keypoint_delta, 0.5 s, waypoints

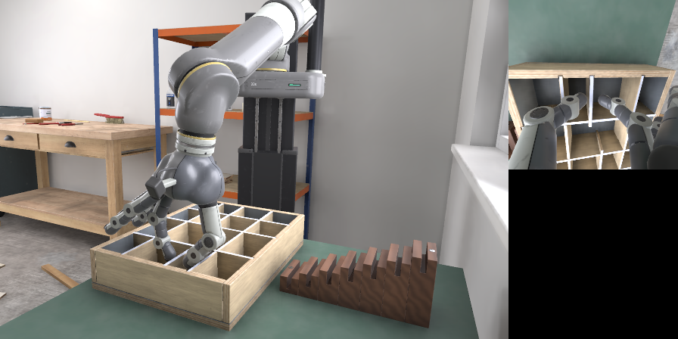R -118 257 576, -16 99 7, -89 -17 42, 18, tips 0 -23 175, 30 123 158, 0 19 178, -30 119 162. Camera 332, 0 19 98, 100 -3 0

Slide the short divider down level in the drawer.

R503414512504500498511504494t500501501i500502499m500500500r500506495
